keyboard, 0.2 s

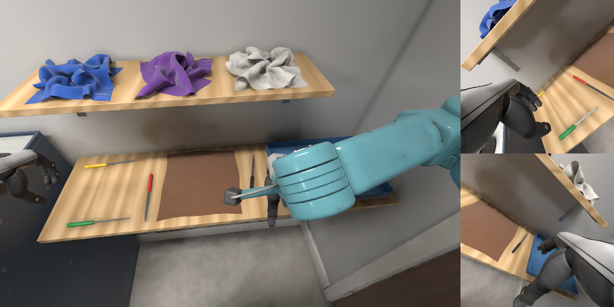R 88 380 233, 1 100 -1, 15 1 99, 96, tips 15 -12 123, 21 106 124, 4 106 125. L -404 389 252, 0 100 0, 12 0 -99, 36, tips 15 -21 124, 21 -72 125, 4 -72 125. Base. Camera 575, 0 74 67, 100 0 0

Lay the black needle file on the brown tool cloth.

R> f20 w1 k1 L> f17
